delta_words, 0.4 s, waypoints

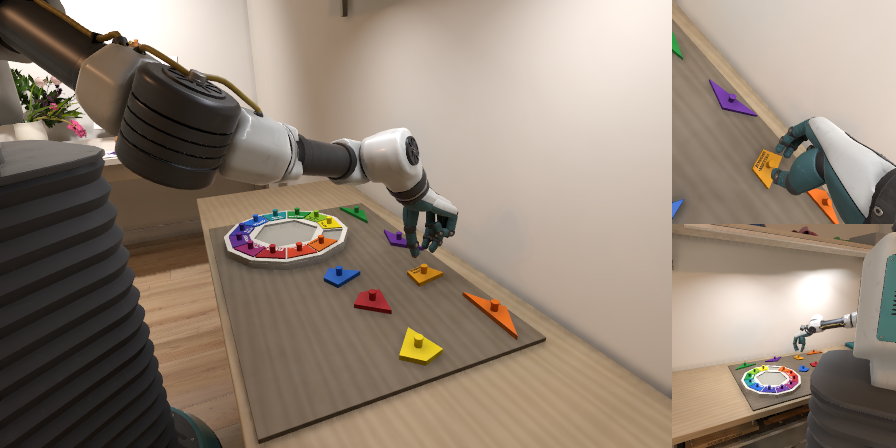R 153 333 655, 0 100 1, 79 0 61, 23, tips 15 28 125, 24 66 126, 6 65 125, -10 40 66, -21 39 59. Base. Camera 407, -1 39 92, 100 3 0

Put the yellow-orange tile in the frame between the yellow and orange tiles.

R right 3 down 20 near 4 tipaway 0 open 1t500499500i500500500m500501500r500500500l500500500 B500500500
